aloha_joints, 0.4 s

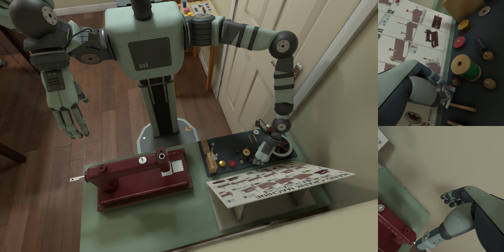R joints 161 38 65 111 78 -24 -21, 438 -184 478, 0 0 -100, 100 0 0, 81, tips 13 -10 103, 18 89 104, 3 90 105, -11 90 102. L joints 105 53 17 82 -9 -21 -92, 499 366 29, 1 0 -100, -69 73 -1, 2, tips 13 -30 104, 14 -51 105, 5 -37 55, -8 -35 50. Torso joints 783. Base. Camera 750 -7 849, -52 13 -85, 24 97 0
[1.838, 0.932, 0.291, 1.431, -0.164, -0.375, -1.606, 0.02, 0.013, -0.030, 0.104, 0.014, -0.051, 0.105, 0.005, -0.037, 0.055, -0.008, -0.035, 0.050, 2.814, 0.665, 1.129, 1.935, 1.355, -0.410, -0.359, 1.00, 0.013, -0.010, 0.103, 0.018, 0.089, 0.104, 0.003, 0.090, 0.105, -0.011, 0.090, 0.102, 0.783, 0.000, 0.000, 0.000]

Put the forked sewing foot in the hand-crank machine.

[2.060, 0.960, 0.226, 1.577, -0.042, -0.347, -1.591, 0.01, 0.013, -0.035, 0.103, 0.014, -0.046, 0.104, 0.005, -0.037, 0.056, -0.008, -0.035, 0.050, 2.815, 0.665, 1.129, 1.936, 1.355, -0.410, -0.359, 1.00, 0.013, -0.010, 0.103, 0.018, 0.089, 0.104, 0.003, 0.090, 0.105, -0.011, 0.090, 0.102, 0.783, 0.000, 0.000, 0.000]
